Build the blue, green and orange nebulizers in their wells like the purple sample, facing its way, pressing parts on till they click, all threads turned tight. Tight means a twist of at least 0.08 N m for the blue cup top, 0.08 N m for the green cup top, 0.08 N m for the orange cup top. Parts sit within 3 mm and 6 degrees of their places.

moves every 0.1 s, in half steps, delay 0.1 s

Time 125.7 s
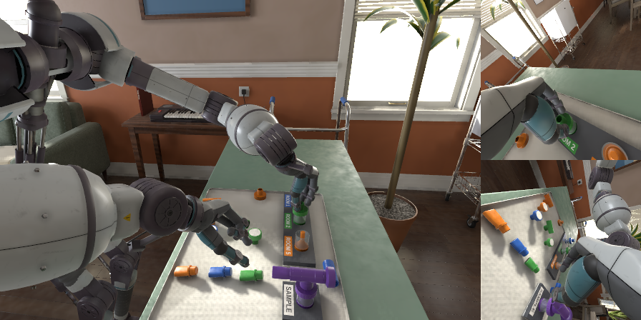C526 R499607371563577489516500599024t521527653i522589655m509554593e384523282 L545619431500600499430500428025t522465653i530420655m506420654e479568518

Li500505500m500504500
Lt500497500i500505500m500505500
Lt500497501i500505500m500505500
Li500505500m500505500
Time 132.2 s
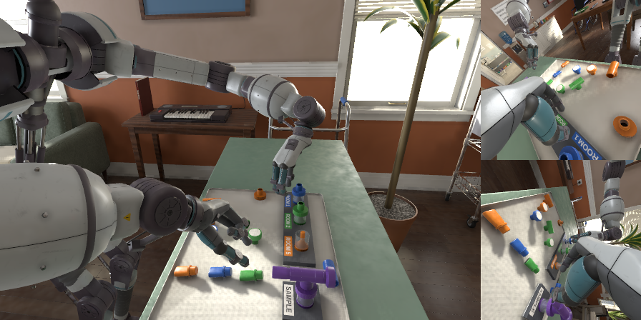C526 R499607371563577490516500599024t521527653i522589655m509554593e384523282 L533615452501600501551499586035t522470653i530414655m506415655e478543554

L466510555497438500500e438484605
L467510556497438500500
L467510556498436499500
L466510555500436500500
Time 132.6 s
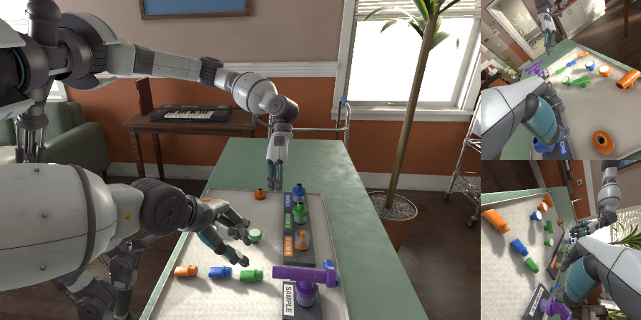C526 R499607371563577490516500599024t521527653i522589655m509554593e384523282 L526617463501600500509500600035t522470653i530414655m506415655e465540576

L466510552499438502500
L469508547497444500500
L474508541498452499500e454484547
L482504529500466500500
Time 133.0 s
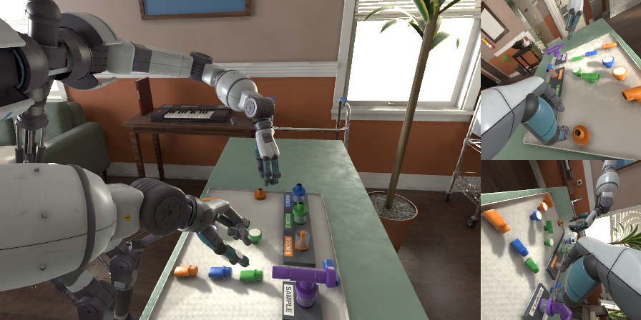C526 R499607371563577490516500599024t521527653i522589655m509554593e384523282 L519619474500600500465500594035t522470653i530414655m506415655e452537591

L489502517500478500500
L497502507
L497502503500496500500
hold
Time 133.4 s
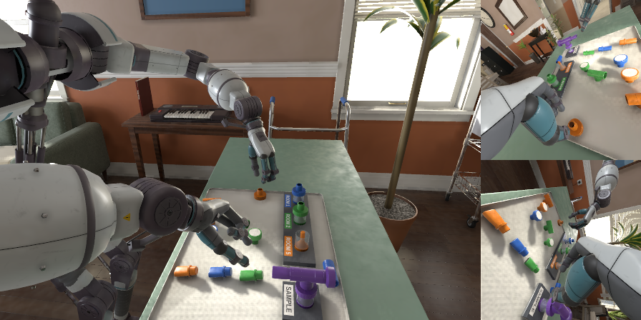C526 R499607371563577490516500599024t521527653i522589655m509554593e384523282 L517619478501600500449501586035t522470653i530414655m506415655e447536596

L500500500
hold
L498502499
L494508498
L491518495
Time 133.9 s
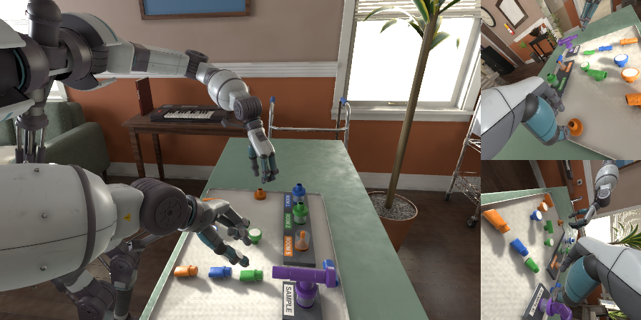C526 R499607371563577489516501599024t521527653i522589655m509554593e384523282 L516620478500600500448501586035t522470653i530414655m506415655e447536596

L491526495
L494538498
L498544499
L500544500
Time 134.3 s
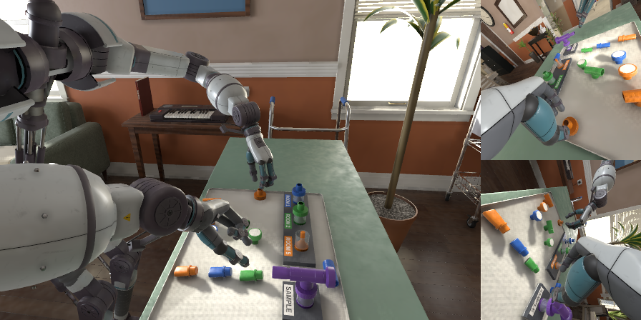C526 R499607371563577489516501599024t521527653i522589655m509554593e384523282 L515626477500600500448500586035t522470653i530414655m506415655e447538595

L500538500
L500528500
L500518500
L500508500
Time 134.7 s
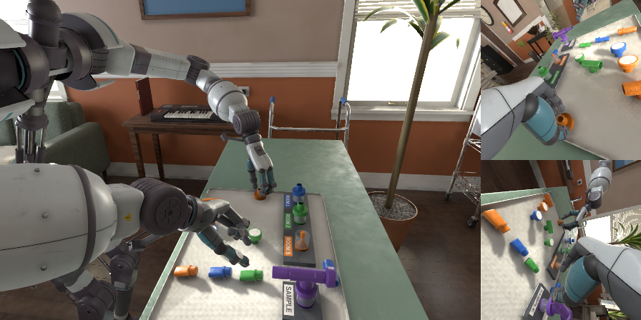C526 R499607371563577489516501599024t521527653i522589655m509554593e384523282 L515633477500600500448500586035t522470653i530414655m506415655e448542594

L500502500
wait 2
Lt500498500i500503500m500504499
L498500499t500496500i500505500m500506499
Li500505500m500505500
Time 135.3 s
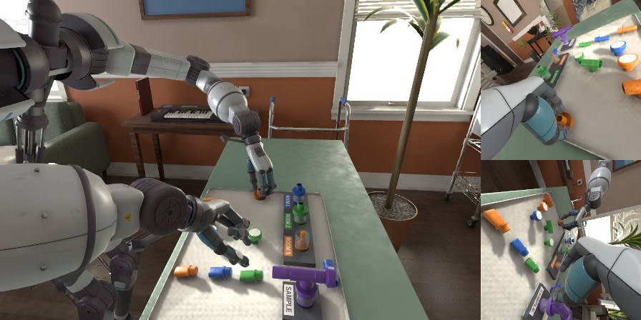C526 R499607371563577489516501599024t521527653i522589655m509554593e384523282 L515634477500600500448501586032t522469653i530416655m506417654e448542593

Lt500497500i500505500m500504500
Lt500497500i500505500m500504500
Lt500497500i500505500m500505500
Lt500497500i500505500m500505500
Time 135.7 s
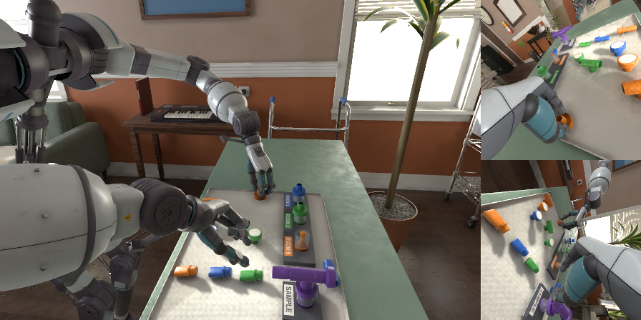C526 R499607371563577489516501599024t521527653i522589655m509554593e384523282 L515634477500600500448501586022t522465653i530422655m506423654e448542593

Lt500496500i500505500m500505500
Li500505500m500505500
Lt499501500i500505500m499500500
Lt500496499i500503499m500501499
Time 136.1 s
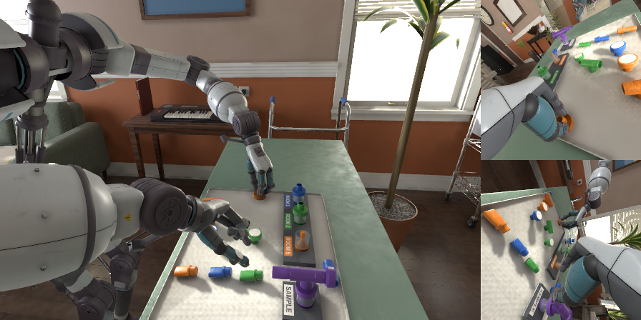C526 R499607371563577489516501599024t521527653i522589655m509554593e384523282 L515634477500600500448501586015t522463653i530428655m506428655e448542593

Lt501485496i500508497m500504498
Lt502479494i499510495m501506497
L501498498
L505490491500494500500i499511496m500507498
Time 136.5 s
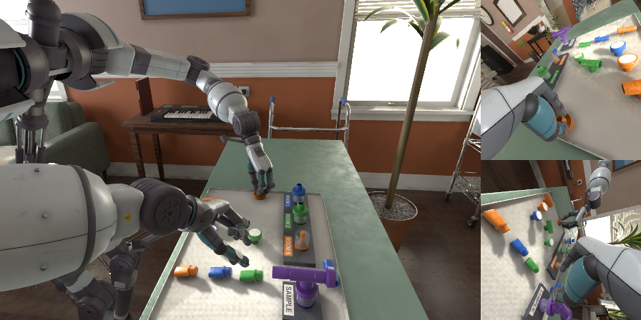C526 R499607371563577489516501599024t521527653i522589655m509554593e384523282 L515634477500600500448501586012t522460653i530429654m506428654e448542593

L506478479500486500500
L513458459500472500500e517504483
L519442441500460500500i500512496m501507497e530510470
L526426423500448500500t501481494e543518453
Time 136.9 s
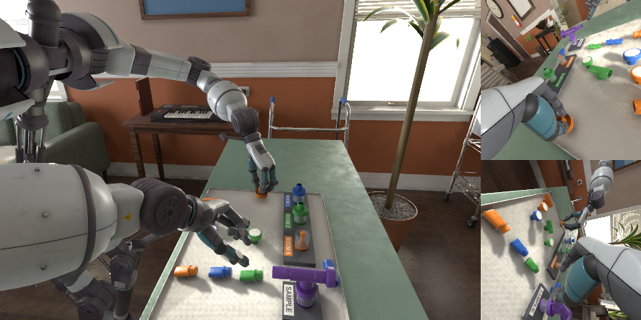C526 R499607371563577489516501599024t521527653i522589655m509554593e384523282 L517627471500600499437500577010t522460653i530430654m505428655e449543592

L528424415500440500500t502479493i500513495m501509496
L530430409501436498500t502477492i499514494m501510495
L529450407501436498500t502476491i499515494
L529474407501436498500i499514494e571540380
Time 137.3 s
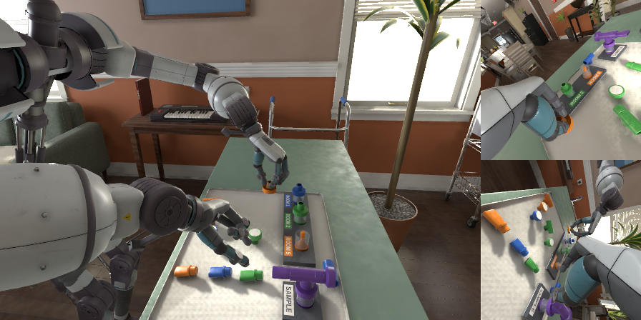C526 R499607371563577489516501599024t521527653i522589655m509554593e384523282 L522613454499600499410500544010t522459653i530431654m505428655e460548579

L530488409501436498500e569538368
L530498409503436497500e564538358
L529500407503436497500e555538349
L529500407503436500500e545534343
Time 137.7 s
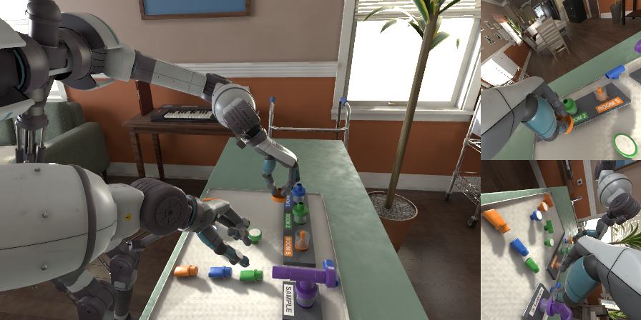C526 R499607371563577489516501599024t521527653i522589655m509554593e384523282 L529611435500600498400500500009t522459652i531431654m506427655e474556554

L529500407503436500500e536528338
L529502407503436500500e526522335
L528504409503438497500e516518335
L526506418503444497500e510502351
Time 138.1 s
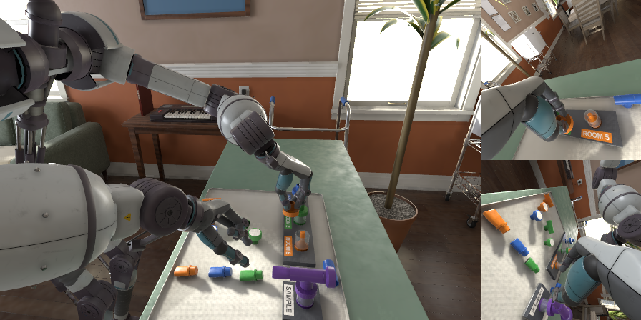C526 R499607371563577489516501599024t521527653i522589655m509554593e384523282 L535610417500600498411499455009t522459652i531431654m506427655e481562522

L520512428503452500500e510482374
L515514450503466500500t502477492m501511494e509474409
L510514469501478498500e504480444
L504512488
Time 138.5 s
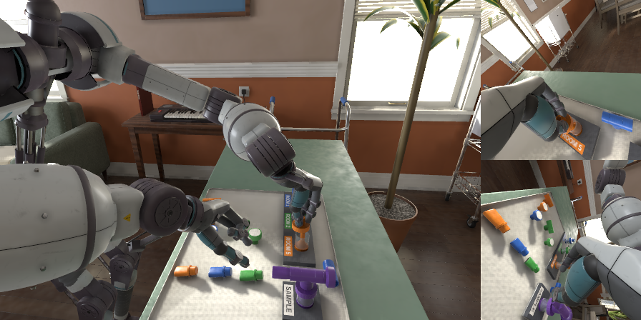C526 R499607371563577489516500599024t521527653i522589655m509554593e384523282 L539613404500600500428500430009t522459652i531431654m506428654e483560496

hold
Lt501483494i499510496m501509496
Lt501484495i499509497
hold
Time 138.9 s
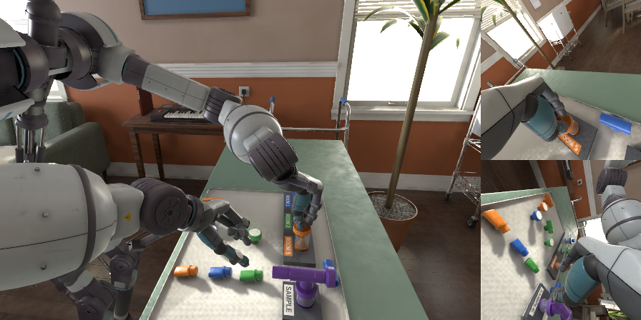C526 R499607371563577489516501599024t521527653i522589655m509554593e384523282 L540614403501600500430500428010t523459652i531431654m506428654e484559493

L502502501
L502504501
L503508503
L502512501
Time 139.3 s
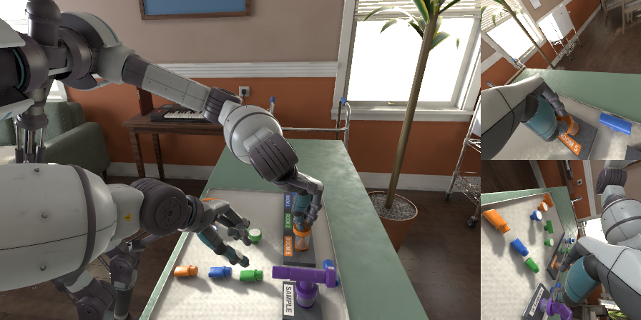C526 R499607371563577489516500599024t521527653i522589655m509554593e384523282 L540614403501600500430500429010t523459652i531430654m506428654e483559493

L502516501
L500518500
L500518500
L500516500501502498500
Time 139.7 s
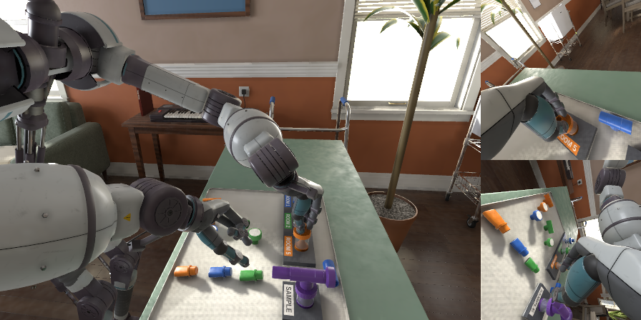C526 R499607371563577489516501599024t521527653i522589655m509554593e384523282 L540617403501600500430500429010t523460653i531431654m506428654e483561493

L499516502501510498500t501480494i499510496
L499516502500524500500t501477492i499511495m500509496
L500516503499540502500t501474491i499513495m501510496e508492548
L500516503499554502500i499512495m501509496e512486561
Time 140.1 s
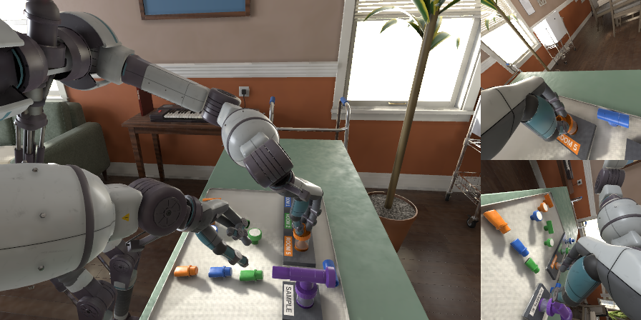C526 R499607371563577490516500599024t521527653i522589655m509554593e384523282 L540618403502600500422502437009t524461653i531432653m505430653e483561495

L500514503499566502500m501508497e511482576
L497510500499578502500t499476492e507480586
L496510502499582502500e504478591
L497510503499584502500e501478588
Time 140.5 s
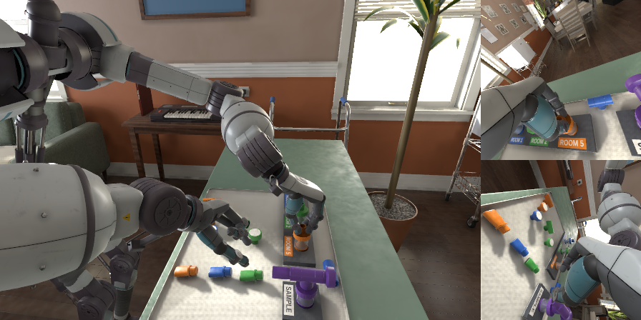C526 R499607371563577490516500599024t521527653i522589655m509554593e384523282 L540618403502600500402502481009t524459653i531431654m506429654e485556509

L497510503499584502500e497478583
L497510503499584502500e498476576
L499510504499584502500e498472566
L498510506499582502500e499470556
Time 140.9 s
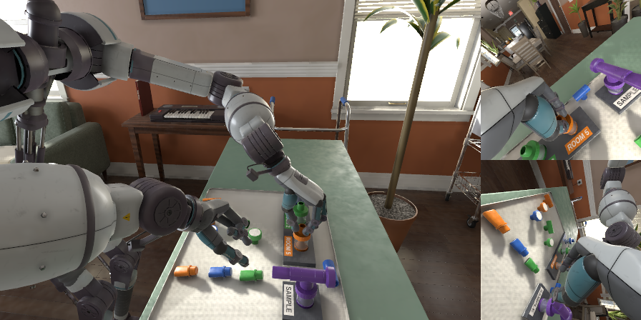C526 R499607371563577489516500599024t521527653i522589655m509554593e384523282 L539619403501600500408501539009t524459653i531431654m506429654e486551524

L499510504496578502500e503460538
L499510504497572503500e508452522
L501510506499566502500e508458509
L502510504499562502500
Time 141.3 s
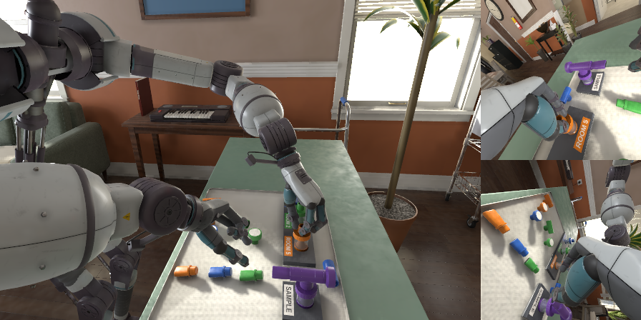C526 R499607371563577489516501599024t521527653i522589655m509554593e384523282 L538619403501600500442501581009t524459653i531431654m506428654e487542532

L502510504499558502500
L502510504499558502500t499476491m501511495
L502510504499558502500
L503510503500560503500e494548469
